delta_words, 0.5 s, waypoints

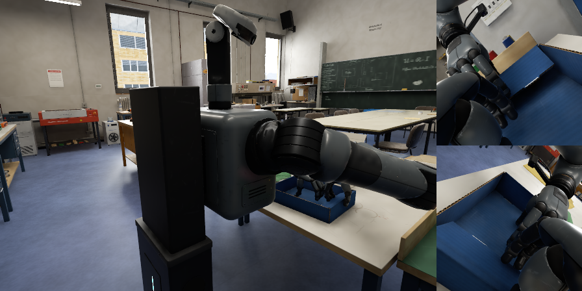R 471 439 896, -4 100 4, -65 -6 76, 47, tips 14 8 124, 26 71 126, 6 71 119, -15 68 120. L 410 461 972, 25 93 -29, -60 38 71, 87, tips 17 36 107, 25 -68 125, 6 -66 124, -14 -68 121. Base. Camera 1292, -1 22 98, 100 2 0

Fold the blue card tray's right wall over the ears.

R down 3 tipnear 1 ccw 1 close 21t500496500i499485499m500485503r502483500 L right 1 down 3 near 2 tipnear 1 tipright 1 close 1t500498502i500500500m500498501r500500500 B500500500
